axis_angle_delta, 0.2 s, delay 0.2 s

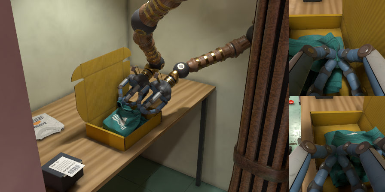R 502 90 109, 14 85 -50, 76 -42 -49, 7, tips 0 -14 175, 12 -1 174, 0 13 174, -12 0 174. L 621 105 109, 2 85 -52, 64 39 66, 7, tips 0 14 175, 14 0 174, 0 -13 174, -13 2 174. Base. Camera -461 1039 829, 64 -64 -43, -71 -70 -1

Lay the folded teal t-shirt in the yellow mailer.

right position: 0.2 -1.1 0.1; rotation: -0.30 -0.60 -0.74 0.6; gripper: 0.0; thumb: 0.0 1.8 -1.2; index: -2.5 0.1 -1.9; middle: 0.0 -2.7 -1.9; ring: 2.6 0.0 -1.9
left position: 0.2 -1.0 0.1; rotation: 0.42 -0.90 0.13 0.1; gripper: 0.0; thumb: 0.0 -1.7 -1.2; index: -2.6 0.0 -1.9; middle: 0.0 2.5 -1.8; ring: 2.5 -0.1 -1.8
base: 0.0 0.0 0.0
